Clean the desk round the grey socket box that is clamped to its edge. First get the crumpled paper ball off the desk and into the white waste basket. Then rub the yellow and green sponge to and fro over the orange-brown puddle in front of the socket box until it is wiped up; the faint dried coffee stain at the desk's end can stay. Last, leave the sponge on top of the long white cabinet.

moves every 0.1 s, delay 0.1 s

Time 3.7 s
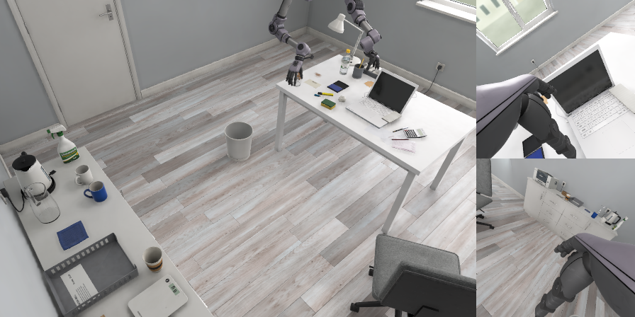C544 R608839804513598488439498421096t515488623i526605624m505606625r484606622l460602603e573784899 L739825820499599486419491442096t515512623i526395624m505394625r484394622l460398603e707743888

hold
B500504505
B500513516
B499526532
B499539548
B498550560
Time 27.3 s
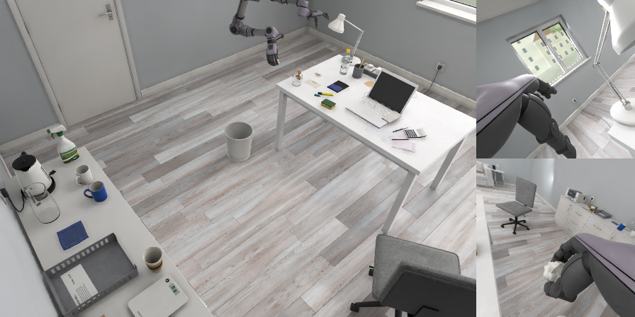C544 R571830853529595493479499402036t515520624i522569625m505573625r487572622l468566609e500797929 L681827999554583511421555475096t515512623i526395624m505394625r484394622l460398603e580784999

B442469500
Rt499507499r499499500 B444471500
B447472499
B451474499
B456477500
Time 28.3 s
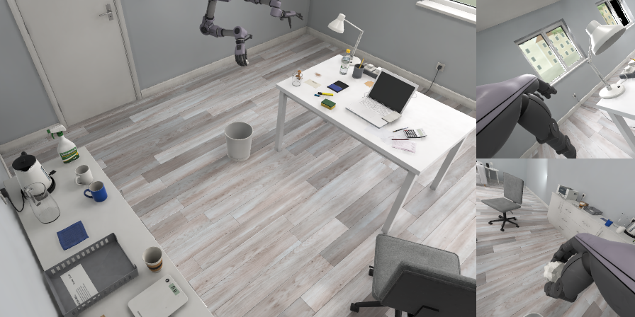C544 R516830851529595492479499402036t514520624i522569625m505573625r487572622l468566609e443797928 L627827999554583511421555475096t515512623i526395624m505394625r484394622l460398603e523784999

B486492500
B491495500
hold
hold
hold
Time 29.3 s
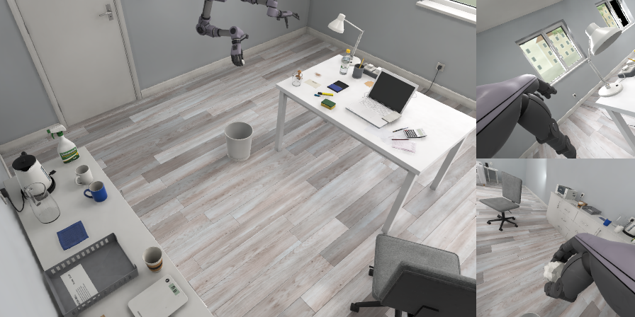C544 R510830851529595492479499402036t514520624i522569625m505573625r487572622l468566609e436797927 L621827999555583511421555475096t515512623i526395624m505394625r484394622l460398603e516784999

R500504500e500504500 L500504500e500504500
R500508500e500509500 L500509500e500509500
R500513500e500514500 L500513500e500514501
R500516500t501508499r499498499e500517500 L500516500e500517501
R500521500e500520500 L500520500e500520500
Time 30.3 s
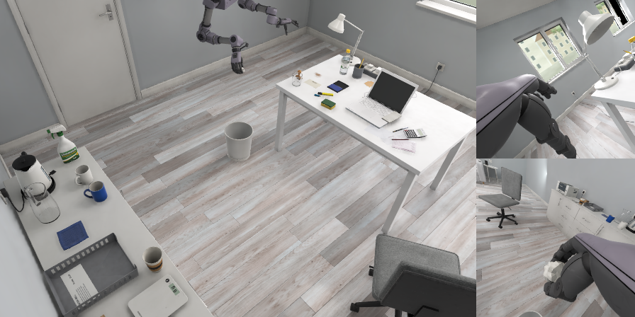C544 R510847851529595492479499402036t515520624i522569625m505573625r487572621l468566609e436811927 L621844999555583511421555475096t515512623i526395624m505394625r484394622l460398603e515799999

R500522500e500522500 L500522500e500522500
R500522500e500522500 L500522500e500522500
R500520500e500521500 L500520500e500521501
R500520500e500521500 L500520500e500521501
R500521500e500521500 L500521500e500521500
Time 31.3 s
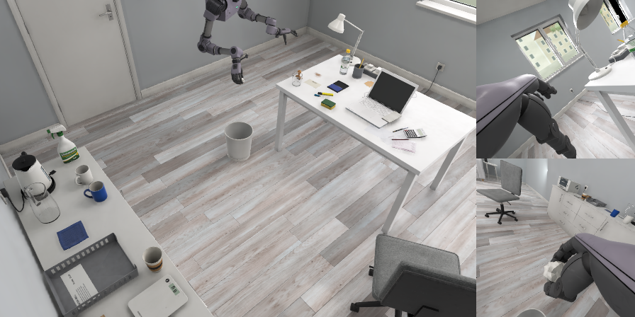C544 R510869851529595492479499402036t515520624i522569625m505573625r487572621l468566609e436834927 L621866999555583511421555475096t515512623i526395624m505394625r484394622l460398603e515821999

R500521500e500522500 L500522500e500522500
R500521500e500521500 L500521500e500521500
R500521500e500521500 L500521500e500521500
R500522500e500521500 L500521500e500521500
R500521500t499507499r499499500e500521500 L500521500e500521500
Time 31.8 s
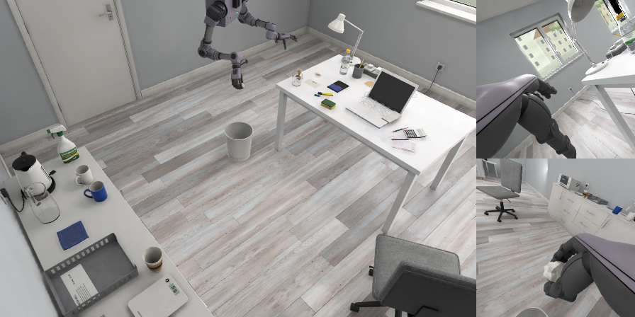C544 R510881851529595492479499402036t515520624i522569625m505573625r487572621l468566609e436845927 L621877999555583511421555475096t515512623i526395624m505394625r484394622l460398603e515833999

R500521500e500521500 L500522500e500521500
R500520500e500521500 L500521500e500521500
R500520500e500521500 L500520500e500520501
R500521500e500521500 L500520500e500521501
R500521500e500521500 L500521500e500521500
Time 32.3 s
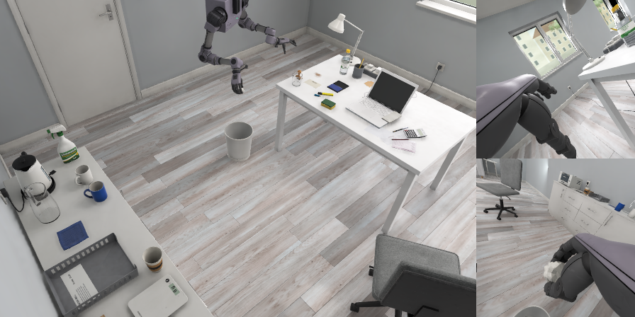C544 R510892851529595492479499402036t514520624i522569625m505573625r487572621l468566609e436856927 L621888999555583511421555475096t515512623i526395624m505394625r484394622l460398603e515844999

R500521500e500521500 L500521500e500521500
R500521500e500521500 L500521500e500521500
R500520500e500521500 L500520500e500521501
R500518500e500522500 L500518500e501520502
R500513500e501521500 L500513500e503517504
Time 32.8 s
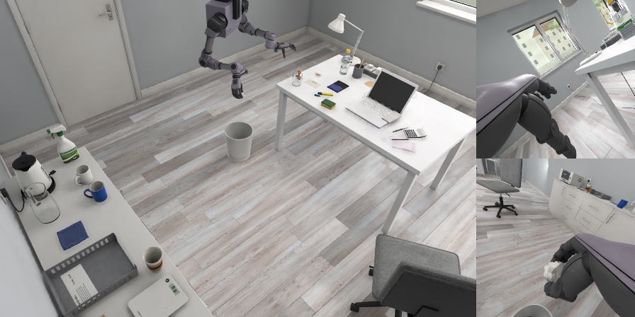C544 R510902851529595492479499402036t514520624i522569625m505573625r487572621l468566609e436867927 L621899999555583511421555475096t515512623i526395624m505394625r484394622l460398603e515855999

R500509500e501514500 L500509500e502511503
R500505500e500506500
hold
hold
R500501500 L500502500
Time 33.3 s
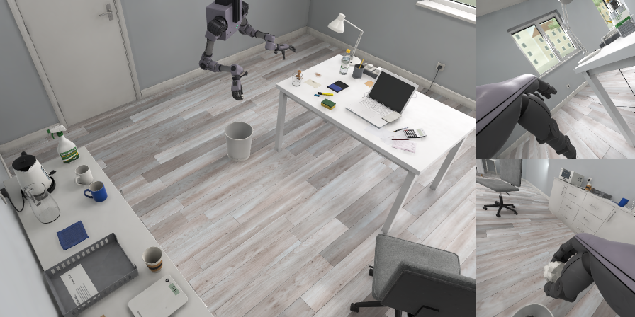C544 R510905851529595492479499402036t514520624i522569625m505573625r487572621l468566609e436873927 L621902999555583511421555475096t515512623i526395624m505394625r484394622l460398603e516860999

R500503500 L500503500
R500507500e500506500 L500507500e500507500
R500511500e501512500 L500511500e500512501
R500515500e501517500 L500515500e501516501
R500518500e500519500 L500518500e500518500
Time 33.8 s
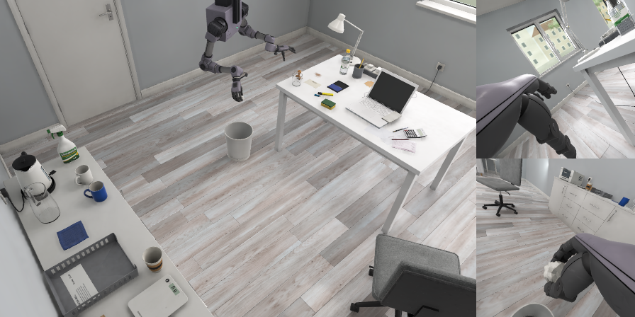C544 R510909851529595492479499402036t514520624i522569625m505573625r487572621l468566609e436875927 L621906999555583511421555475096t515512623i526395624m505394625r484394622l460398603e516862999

R500523500e500521500 L500523500e499522499
R500526500e499521500 L500526500e498524498
R500526500e499521500 L500526500e498524497
R500525500t501507499m500495499r499499500e499522500 L500525500e499523498
R500522500e500522500 L500522500e500522500
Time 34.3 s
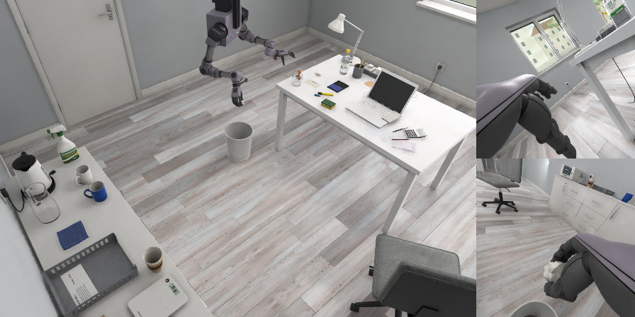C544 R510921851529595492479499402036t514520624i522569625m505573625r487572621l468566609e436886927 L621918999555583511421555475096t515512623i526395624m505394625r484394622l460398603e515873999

R500522500e500522500 L500522500e500522500
R500522500e500522500 L500522500e500522500
R500522500e500521500 L500522500e500522500
R500521500e500522500 L500521500e500521500
R500521500e500521500 L500522500e500522500
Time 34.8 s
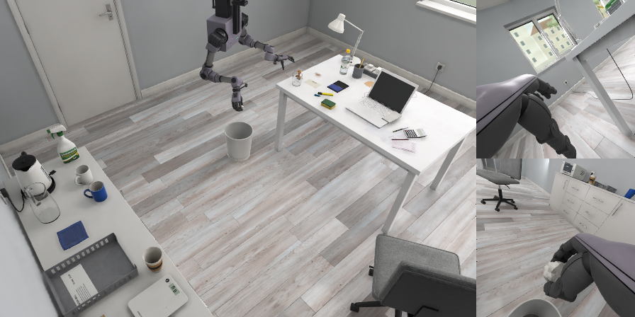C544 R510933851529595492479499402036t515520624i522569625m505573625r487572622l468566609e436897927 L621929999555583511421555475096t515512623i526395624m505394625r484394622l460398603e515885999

R500521500e500522500 L500521500e500521500
R500520500e500521500 L500520500e500521501
R500522500e500522500 L500522500e500522500
R500522500e500522500 L500522500e500522500
R500522500e500521500 L500522500e500522500
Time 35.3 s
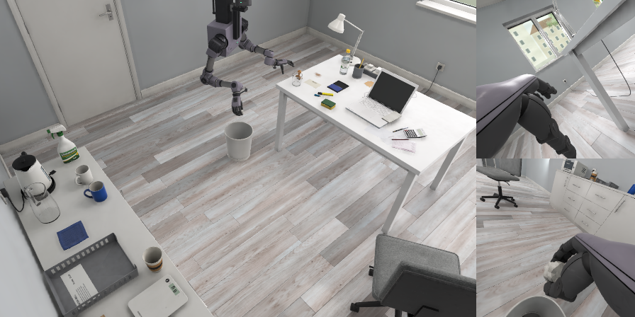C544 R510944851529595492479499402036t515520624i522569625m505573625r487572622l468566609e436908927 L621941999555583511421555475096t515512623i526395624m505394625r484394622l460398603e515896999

R500521500e500522500 L500521500e500522500
R500522500e500522500 L500522500e500522500
R500521500e500522500 L500521500e500521500
R500521500e500521500 L500521500e500521500
R500521500e500521500 L500522500e500521500
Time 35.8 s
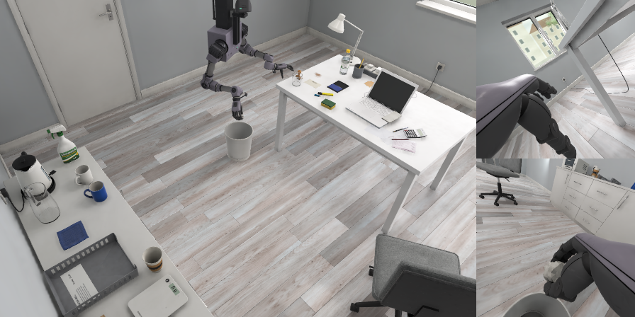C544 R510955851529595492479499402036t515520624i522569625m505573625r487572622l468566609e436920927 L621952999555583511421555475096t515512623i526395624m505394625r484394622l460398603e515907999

R500522500e500522500 L500522500e500522500
R500521500e500522500 L500521500e500521500
R500520500e500521500 L500520500e500521501
R500521500e500521500 L500521500e500521500
R500521500t499508499r499499500e500521500 L500520500e500521500
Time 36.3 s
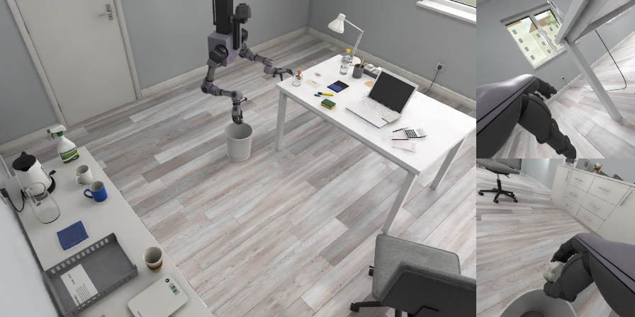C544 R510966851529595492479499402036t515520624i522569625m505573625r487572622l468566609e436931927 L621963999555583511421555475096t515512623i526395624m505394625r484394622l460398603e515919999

R500521500e500522500 L500521500e500521500
R500521500e500521500 L500522500e500521500
R500521500e500521500 L500521500e500521500
R500519500e501522500 L500519500e501520501
R500515500e501522500 L500514500e503518504
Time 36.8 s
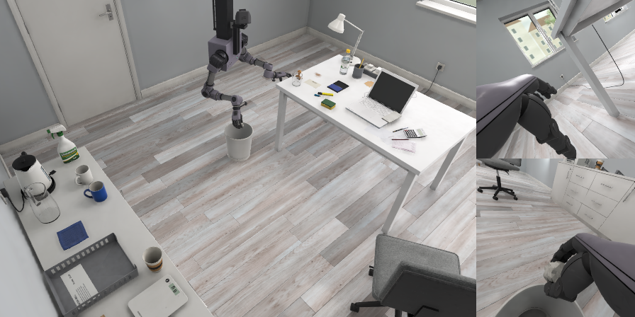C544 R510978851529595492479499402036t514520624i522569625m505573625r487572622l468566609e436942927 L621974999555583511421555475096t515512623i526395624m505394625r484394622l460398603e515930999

R500510500e501516500 L500510500e502513503
R500506500e501507500 L500505500e501506501
hold
R500501500
hold
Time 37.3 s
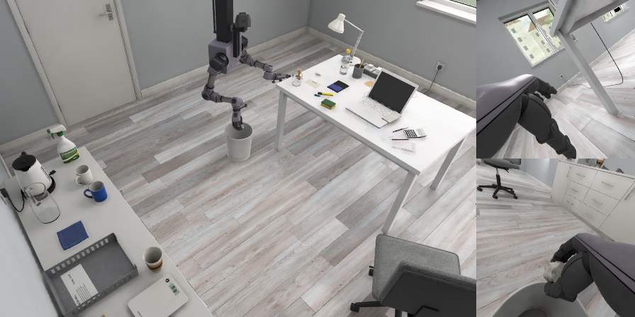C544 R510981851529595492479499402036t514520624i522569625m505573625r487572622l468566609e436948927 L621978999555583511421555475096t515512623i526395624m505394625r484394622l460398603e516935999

hold
hold
R500501501501497501500
R499502503502494502500
R498503505502490504500
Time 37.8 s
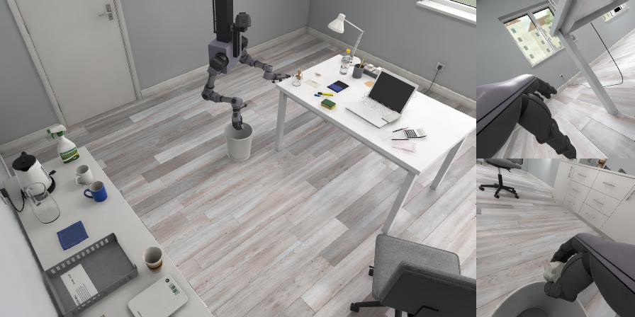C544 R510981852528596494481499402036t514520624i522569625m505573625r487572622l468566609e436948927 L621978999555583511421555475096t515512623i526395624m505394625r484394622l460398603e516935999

R498505506503487506500
R498506508504484507500
R498506508505483507500
R498506508505483507500
R497505508505483507500
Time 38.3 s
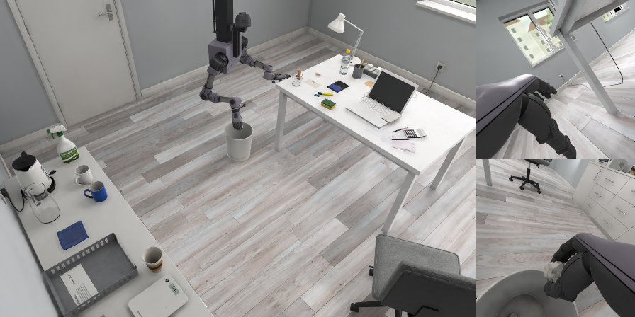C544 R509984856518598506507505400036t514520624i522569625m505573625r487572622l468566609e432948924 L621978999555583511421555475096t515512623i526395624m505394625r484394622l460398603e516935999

R497506509505483507500
R498506509505483507500
R498506509505483507500
R499505508504483507500
R499506509504482508500
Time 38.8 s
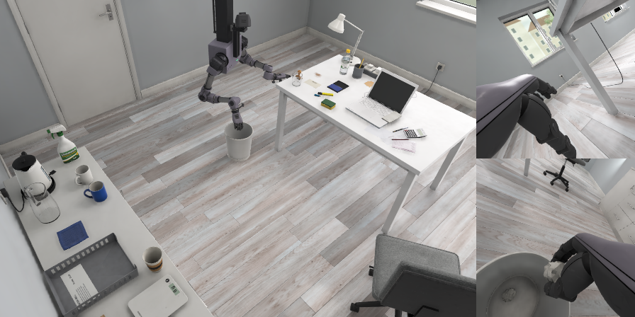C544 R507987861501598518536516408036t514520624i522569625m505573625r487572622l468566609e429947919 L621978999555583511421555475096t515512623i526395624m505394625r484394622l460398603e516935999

R499506509505483507500
R498506509505483507500
R498506509505483507500
R498506509505483507500
R498506510505483507500
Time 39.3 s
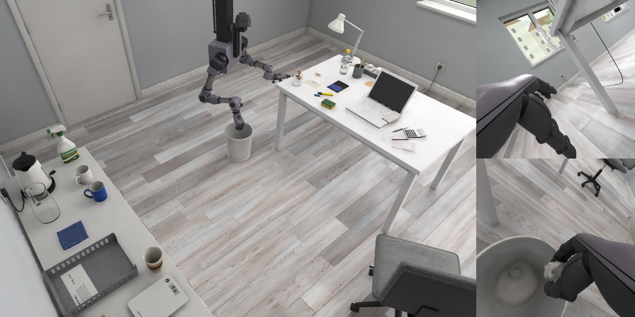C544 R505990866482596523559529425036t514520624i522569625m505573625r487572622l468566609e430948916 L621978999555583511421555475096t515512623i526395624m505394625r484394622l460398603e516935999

R499506510505483507500
R499507510505483508500
R498507510504483508500t501507499r499499500
R498509510504483507500
R497514510505483507500
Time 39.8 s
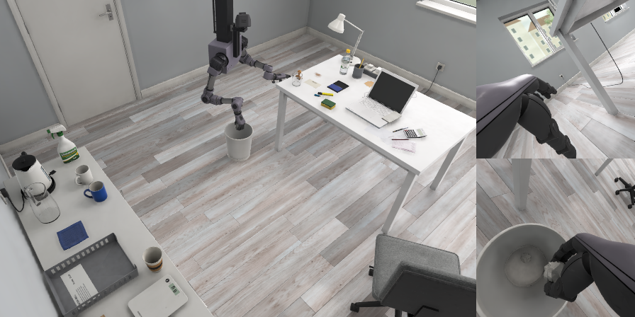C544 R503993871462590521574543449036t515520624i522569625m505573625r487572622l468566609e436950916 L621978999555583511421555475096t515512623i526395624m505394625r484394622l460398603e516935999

R496521509505484507500
R495532507504486506500
R493543506503489504500
R492550504502493502500
R492551501t500509499i500497500r499499500
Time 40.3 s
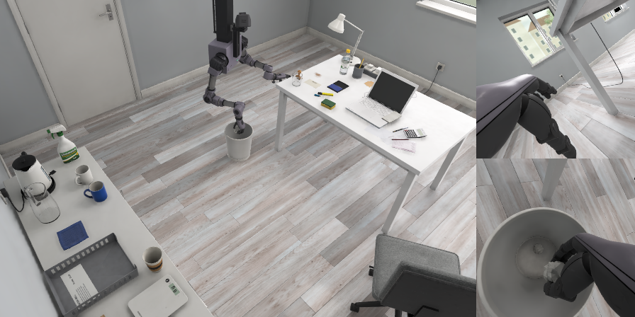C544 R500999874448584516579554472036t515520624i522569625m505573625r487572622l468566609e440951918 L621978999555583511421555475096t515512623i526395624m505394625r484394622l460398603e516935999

R492551499500499500500t500511498i500497499m500494498r499499500
R492552498i500496499r499498500
R493552499499499500500t500512498i500495499m500493498r499498500l500499500
R493551499i500496499r499498500
R493550500500499500500i500496499r499498500
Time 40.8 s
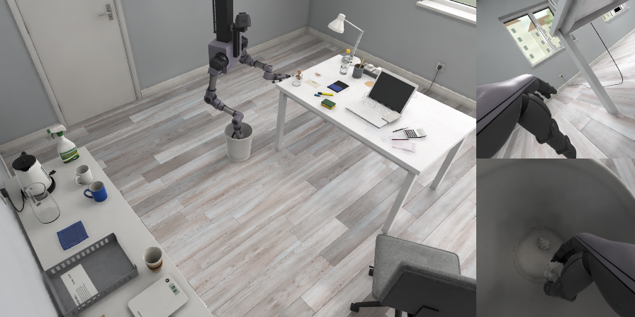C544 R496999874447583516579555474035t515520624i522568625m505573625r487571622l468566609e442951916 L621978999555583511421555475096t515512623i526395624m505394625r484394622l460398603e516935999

R493551499
R493549499500499499500
R493548499500499499500
R494540500
R496530500499499500500t499511498i501497499r499498499
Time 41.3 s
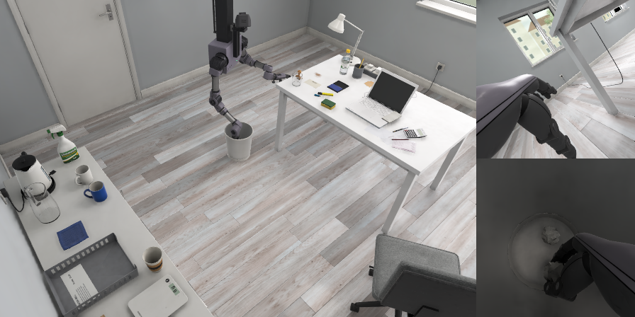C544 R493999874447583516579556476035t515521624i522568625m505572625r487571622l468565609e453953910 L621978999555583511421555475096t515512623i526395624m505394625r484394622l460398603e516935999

R497522501
R497517501t499509499i500498500m500496499
R498510500t500503500i500499500m500499500r500499500
Rt501500500i500501500m500501500r500500501
Rt501499500r500501501l500501500
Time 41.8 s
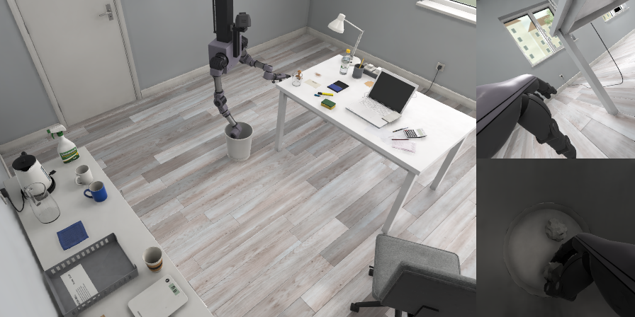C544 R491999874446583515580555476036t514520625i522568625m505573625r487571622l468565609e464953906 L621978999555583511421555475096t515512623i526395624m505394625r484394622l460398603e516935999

Ri500501500m500501500r500501500l500502500
Rt500499500i500501500m500501500r500502500
Rt500497500i500503500m500503500r500504500l499504500
Rt500494500i501509501m500507500r499508500l498508500
Rt500491500i501512501m500509500r499510499l498511500
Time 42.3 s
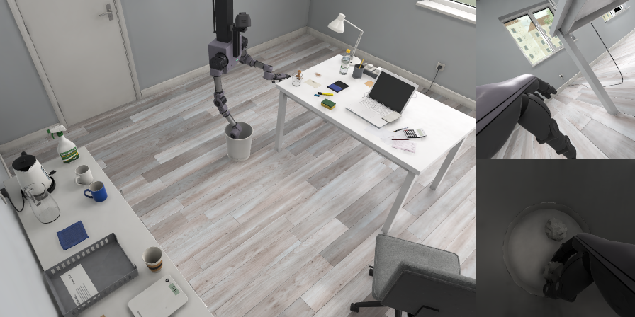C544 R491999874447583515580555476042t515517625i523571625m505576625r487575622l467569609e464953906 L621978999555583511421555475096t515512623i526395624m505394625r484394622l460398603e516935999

Rt500490500i501513500m500511500r499511499l496517500
Rt500490500i501512500m500511500r499511500l497515500
Rt500493500i501509500r499509500l498511499
hold
Rm500501500r500502500
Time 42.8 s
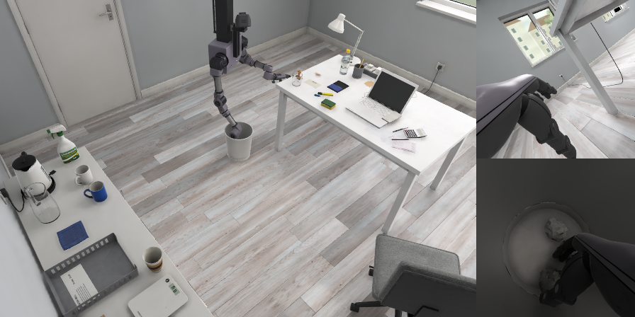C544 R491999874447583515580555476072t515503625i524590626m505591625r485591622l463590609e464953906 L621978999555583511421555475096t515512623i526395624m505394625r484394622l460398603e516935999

hold
hold
R501492500
R503483500
R503473501
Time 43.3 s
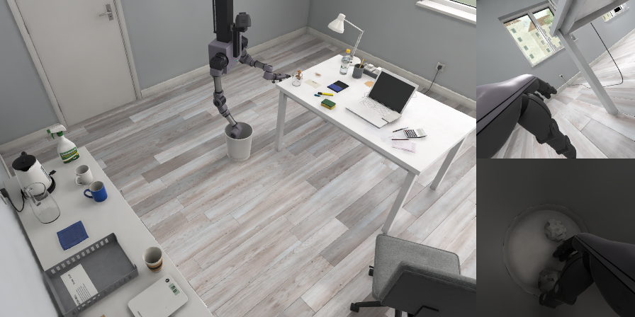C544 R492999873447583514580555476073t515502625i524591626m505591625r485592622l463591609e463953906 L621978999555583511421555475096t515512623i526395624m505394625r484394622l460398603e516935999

R503465501500501500500
R505457501
R507453500500501500500
R508451500500501500500
R508450501
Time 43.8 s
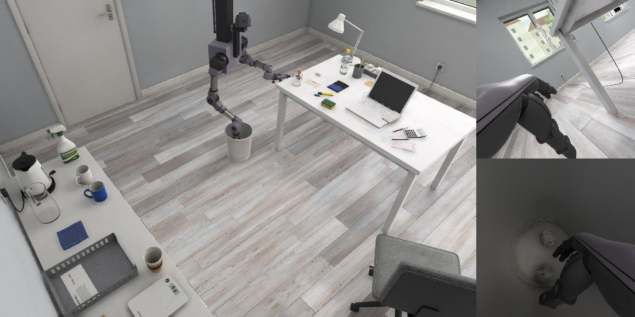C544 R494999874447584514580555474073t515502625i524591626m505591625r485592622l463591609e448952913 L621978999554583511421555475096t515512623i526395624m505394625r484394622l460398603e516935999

R507449501501501500500
R507450501501501500500
R507450500500501500500
R507450500500502501500
R508449501500502500500
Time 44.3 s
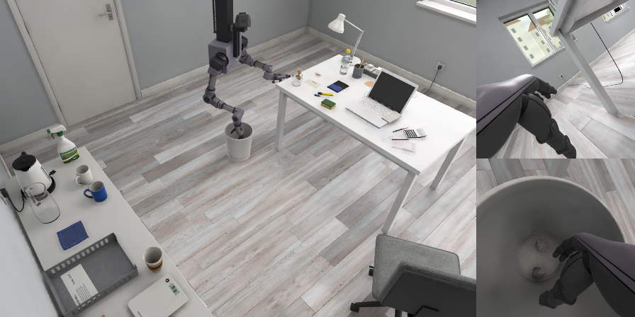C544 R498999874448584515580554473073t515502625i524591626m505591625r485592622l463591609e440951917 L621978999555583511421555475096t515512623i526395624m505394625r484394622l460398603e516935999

R508449500500502500500t500497500i500503500m500502500r500502500l499502499
R508452498499506498500t500494500i501506500m500506500r499506500l499505498
R507457494498511496500
R505467492497514495500
R504477490496516494500
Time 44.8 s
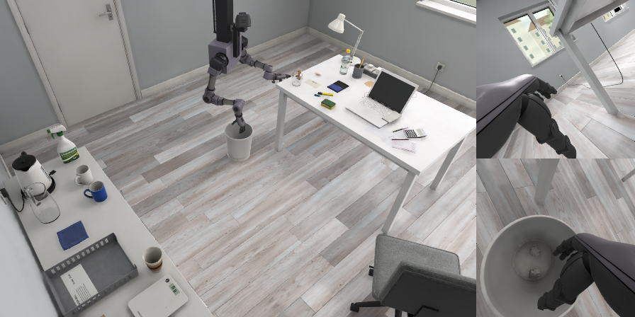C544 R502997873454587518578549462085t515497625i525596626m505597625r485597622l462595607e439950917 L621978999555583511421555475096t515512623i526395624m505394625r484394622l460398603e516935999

R503487490496517493500
R503491490496517493500
R502493491496517493500
R502494491496517493500
R502494490495517493500
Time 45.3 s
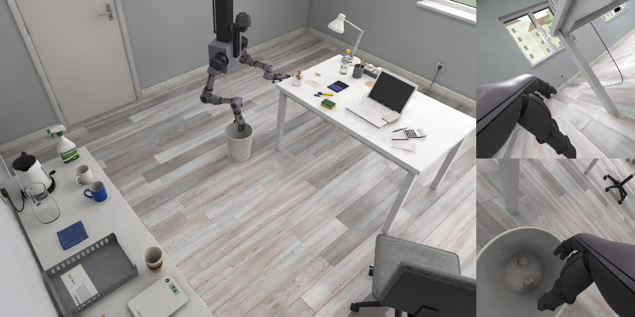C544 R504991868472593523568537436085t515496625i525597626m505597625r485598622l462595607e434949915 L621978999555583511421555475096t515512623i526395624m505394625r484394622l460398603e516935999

R502494490495516493500
R502494491495517493500
R502495491496517493500
R502495491496517493500
R501494491495516493500
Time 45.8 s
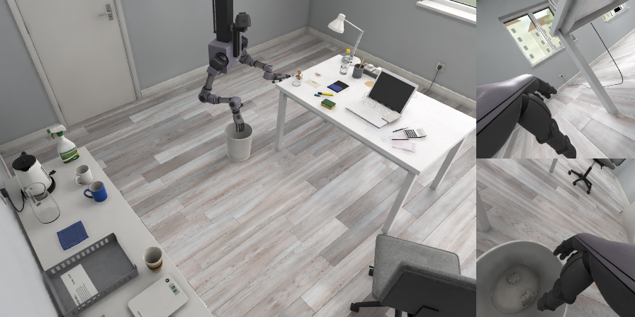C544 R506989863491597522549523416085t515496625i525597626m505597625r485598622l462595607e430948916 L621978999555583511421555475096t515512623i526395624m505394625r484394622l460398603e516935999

R501494492495516493500
R502495492496516493500
R503495491496517493500
R502495491495517493500
R502494491495517493500
